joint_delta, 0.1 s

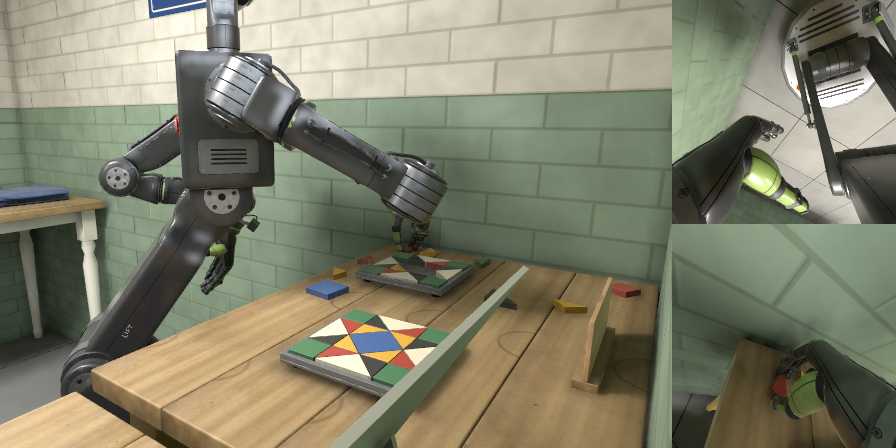R joints 59 19 -84 105 27 -77 65, 448 39 837, 0 -1 -100, 93 36 0, 29, tips 15 24 124, 24 67 126, 6 67 126, -10 40 65, -22 39 59. L joints -60 3 -2 141 0 -108 26, -63 193 755, -86 -22 -46, -39 -32 87, 96, tips 15 12 123, 21 -106 124, 4 -106 125, -13 -107 122, -28 -104 102. Torso joints 421. Base. Camera -24 -1025 1135, 25 94 -21, 97 -26 0

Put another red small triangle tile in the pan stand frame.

R500500500500500500500485t500501499i500497500m500497500r500500500l501500500 B500500500
